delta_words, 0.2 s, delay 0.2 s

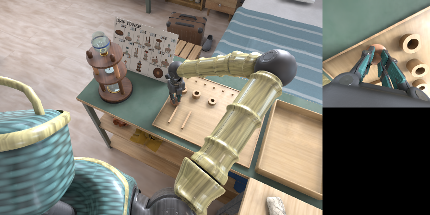R 58 1014 724, 0 100 -1, 94 0 34, 20. Camera 1065, -2 84 55, 100 2 0

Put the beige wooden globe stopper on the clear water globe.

R left 2 up 60 tipaway 0 close 19
